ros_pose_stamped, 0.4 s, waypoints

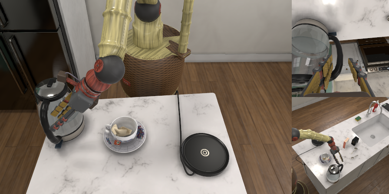R 685 221 192, 52 -46 -72, 71 71 6, 46. Camera 833 767 788, -51 -49 -71, -70 72 0
pose: {position: {x: 0.6854, y: 0.2205, z: 0.1916}, orientation: {x: 0.366, y: 0.852, z: -0.117, w: 0.355}}
gripper: {position: 0.0459}

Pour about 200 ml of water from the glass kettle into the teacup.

pose: {position: {x: 0.7136, y: 0.1943, z: 0.1524}, orientation: {x: 0.365, y: 0.852, z: -0.116, w: 0.355}}
